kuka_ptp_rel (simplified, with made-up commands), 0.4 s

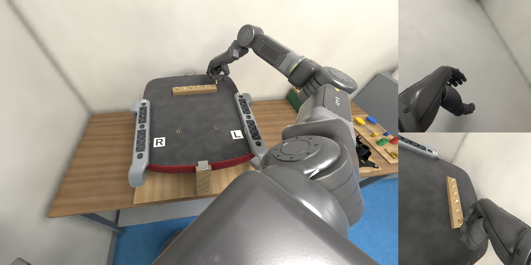R joints 46 79 -36 76 97 -66 -29, 467 -552 308, 0 0 -100, 94 33 0, 0, tips 18 35 106, 19 56 108, 6 44 64, -10 42 57, -22 41 52. L joints -15 27 -1 131 -61 -22 96, 447 277 352, 95 -8 -29, -30 -23 -93, 60, tips 15 -9 124, 21 -84 125, 4 -84 125, -13 -85 121, -28 -87 109. Torso joints 362. Base. Head -43 50. Camera 50 -54 709, 47 -44 -77, -68 -73 0

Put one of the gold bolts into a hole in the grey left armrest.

R: PTP_REL {A1 -7.96, A2 9.11, A3 0.56, A4 -0.67, A5 19.11, A6 -2.69, A7 -22.80}
R: GRIP(0.1)
L: PTP_REL {A1 0.07, A2 0.02, A3 0.00, A4 -0.10, A5 0.04, A6 0.02, A7 0.02}
L: GRIP(60.0)
